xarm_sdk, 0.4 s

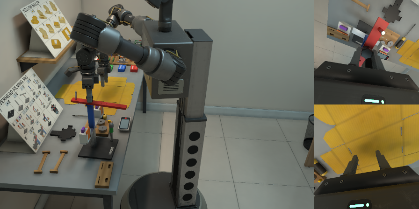R 340 -421 98, 0 0 -100, -36 -93 0, 53. L 409 125 294, 0 0 -100, -4 -100 0, 31. Base. Camera 338 1418 1002, -16 -85 -50, -99 16 4
right.set_servo_cartesian([339.6, -420.5, 98.2, -179.7, -0.1, -20.9])
right.set_gripper_position(406)
left.set_servo_cartesian([408.8, 125.4, 293.5, -180.0, -0.1, -2.1])
left.set_gripper_position(236)
base.move(0.0, 0.0, 0.0)

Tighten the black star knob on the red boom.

left.set_servo_cartesian([408.4, 125.9, 293.3, -179.9, 0.0, 4.6])
left.set_gripper_position(321)
